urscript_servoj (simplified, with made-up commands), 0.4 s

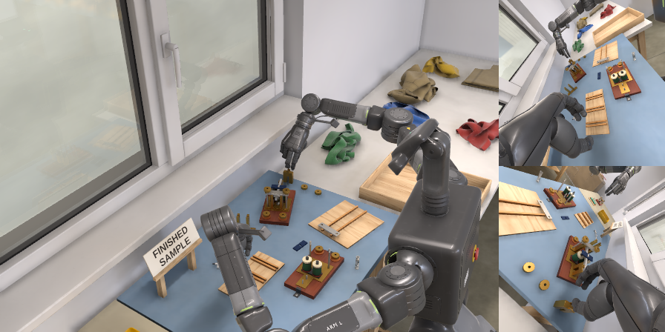R joints 106 51 -97 57 132 -81 -93, 588 -348 99, 21 2 -98, -4 100 1, 23, tips 15 27 124, 24 66 125, 6 66 125, -10 40 66, -21 39 59. L joints 82 57 -41 99 108 -96 -30, 451 254 191, 0 0 -100, -25 97 0, 37, tips 15 -20 124, 23 -73 125, 6 -73 126, -10 -41 66, -21 -39 59. Torso joints 216. Base. Camera -118 1156 1167, 43 -72 -54, -87 -49 -4
right: servoj([1.8509, 0.8933, -1.6945, 0.9998, 2.3027, -1.4095, -1.6168])
right: rq_move(193)
right: set_thumb([0.015, 0.027, 0.124])
right: set_index([0.024, 0.066, 0.125])
right: set_middle([0.006, 0.066, 0.125])
right: set_ring([-0.010, 0.040, 0.066])
right: set_little([-0.021, 0.039, 0.059])
left: servoj([1.4299, 0.9898, -0.7198, 1.7228, 1.8895, -1.6713, -0.5178])
left: rq_move(156)
left: set_thumb([0.015, -0.020, 0.124])
left: set_index([0.023, -0.073, 0.125])
left: set_middle([0.006, -0.073, 0.126])
left: set_ring([-0.010, -0.041, 0.066])
left: set_little([-0.021, -0.039, 0.059])
set_torso([0.216])
set_base([0.000, 0.000, 0.0000])

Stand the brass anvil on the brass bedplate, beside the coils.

right: servoj([1.7982, 0.8105, -1.6664, 0.8072, 2.3042, -1.4599, -1.7811])
right: rq_move(190)
right: set_middle([0.006, 0.067, 0.125])
right: set_ring([-0.010, 0.040, 0.067])
right: set_little([-0.021, 0.039, 0.060])
left: servoj([1.4294, 0.9911, -0.7192, 1.7246, 1.8907, -1.6710, -0.5168])
left: rq_move(157)
left: set_thumb([0.016, -0.020, 0.124])
set_base([0.000, 0.000, -0.0001])
